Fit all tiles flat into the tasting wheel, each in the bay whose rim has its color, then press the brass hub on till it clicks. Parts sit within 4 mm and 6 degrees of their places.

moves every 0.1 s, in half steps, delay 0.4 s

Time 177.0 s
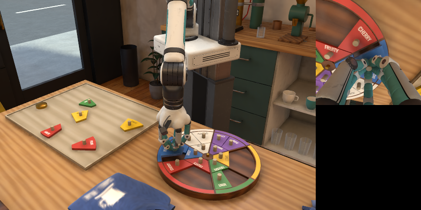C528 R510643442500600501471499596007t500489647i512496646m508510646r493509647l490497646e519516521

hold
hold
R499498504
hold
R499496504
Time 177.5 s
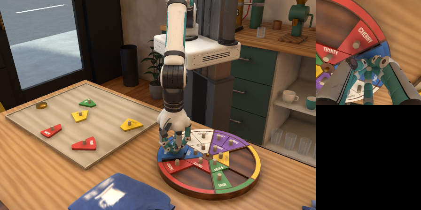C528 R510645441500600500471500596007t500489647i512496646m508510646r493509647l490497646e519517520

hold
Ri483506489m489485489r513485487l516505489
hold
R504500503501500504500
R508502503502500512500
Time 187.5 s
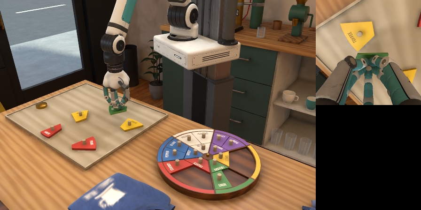C528 R460637503499600501411499546007t500488646i512496647m507510646r494509647l490497646e497494554

R594498414498444500500
R595498412498444500500
R597498412498444498500
R595498412500444498500
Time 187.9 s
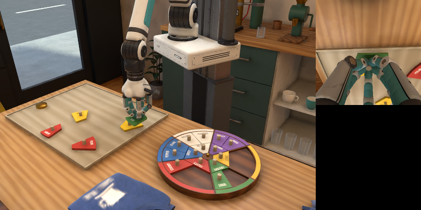C528 R481637483499600501400499505007t500488646i512496647m507510646r494509647l490497646e506496545

R595498412498444500500
R595498412498444500500
R594498414498444498500
R594498414498444498500
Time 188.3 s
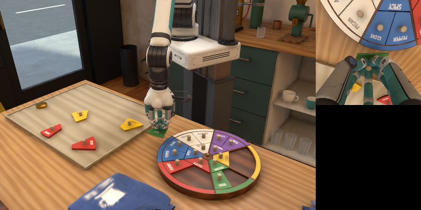C528 R502638463499600500407500463007t500488646i512496647m507510646r494509647l490497646e515502535

R594500414498444498500
R594500414498444500500
R592502415498446500500
R587506422500450500500
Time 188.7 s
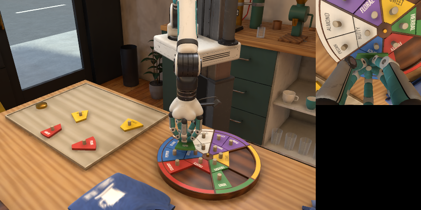C528 R523638443499600500431500428007t500488646i512496647m507510646r494509647l490497646e524510525

R571512436500458500500
R552514453498468498500
R528516474496482497500
R514518490498492500500
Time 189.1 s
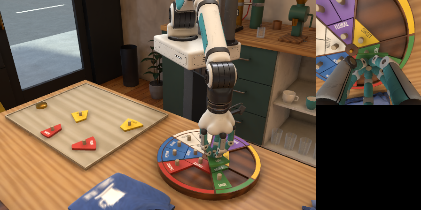C528 R543638424499600500466500406007t500488646i512496647m507510646r494509647l490497646e534525515

R505516497
R502512500
R500504502498500500500
hold
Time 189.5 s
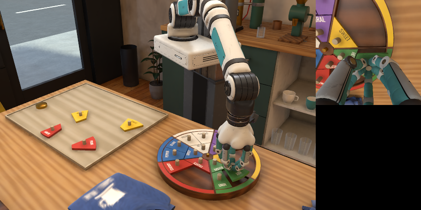C528 R553643415500600500486500401007t500488646i512496647m507510646r494509647l490497646e540541509

hold
R499502508493502495500
R498504510487502490500
R496504510485502490500
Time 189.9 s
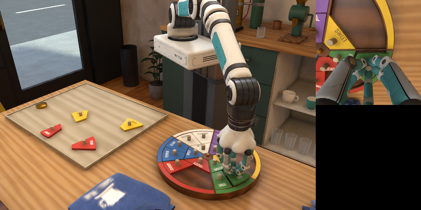C528 R553645414500600500487500401007t500488646i512496647m507510646r494509647l490497646e540543508

R496504510485502492500
R495504509491500495500
R495502509
R497502504505500505500
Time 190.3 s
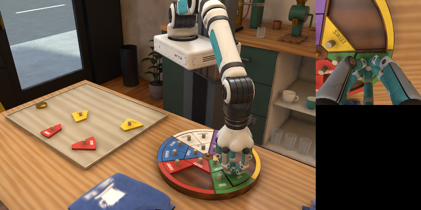C528 R553645415504600494486494401007t500488646i512496647m507510646r494509647l490497646e539538510

R502502498513500508500
R505504497515500508500
R504504499513500508500
R504502501507500505500
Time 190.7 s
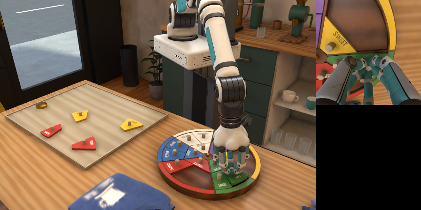C528 R552647416507599489485490402007t500488646i512496647m507510646r494509647l490497646e537533512

R502500502503500505500
hold
hold
hold
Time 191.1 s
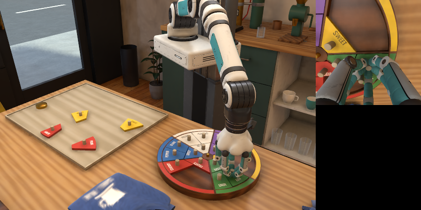C528 R553648415501600499485499401007t500488646i512496647m507510646r494509647l490497646e539541509

Rt500507496i491503495m494492494r506492494l509502495
Rt500501500i499500500m500499500r501500500l501500500
Rt500499500i501500500m500501500r500501500l499500500
Rm500501500r500501500
Rt500499499i501500499m500500499r500500499l499500499
R500500502m501501499r499501499
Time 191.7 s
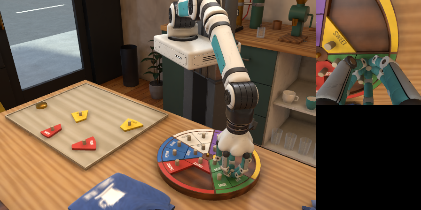C528 R553648415500600500485500401008t500487647i513496647m507510647r493509647l489497647e540543508

Rt500497499i503499499m502502499r498502499l497499499
Rt500497500i503499500
Rl498499500
Rt500500501i500500501r499502501
R499492504i499500500r499501500
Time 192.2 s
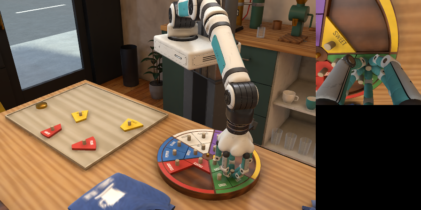C528 R553648415500600500485500401012t500486646i514496647m508512646r492511647l487496646e540544508

R499480504i499500500
R497470504m500500501
R495462505
R480462511t500497499i503499500m502502500r498503500l496499500
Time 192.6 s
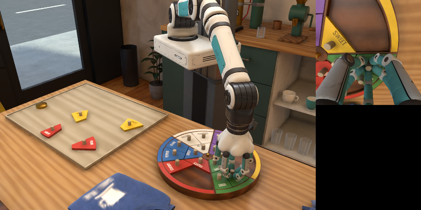C528 R553648415500600500485500401016t500483647i516495647m510513646r491513647l485495646e540544508

R461468518t500496500m502503500
R437476527t500496500i503499500
R414484533500502500500i502499500
R399490539l499499501
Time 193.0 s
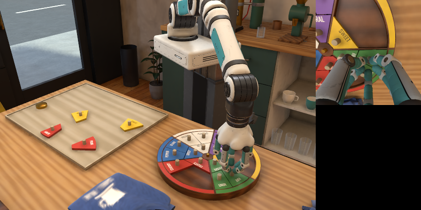C528 R551641416500600499486499401017t500483647i516495647m510514647r490513646l485495646e539538510

R392494544500502500500
R390496546
R388498545502502500500
R388498543
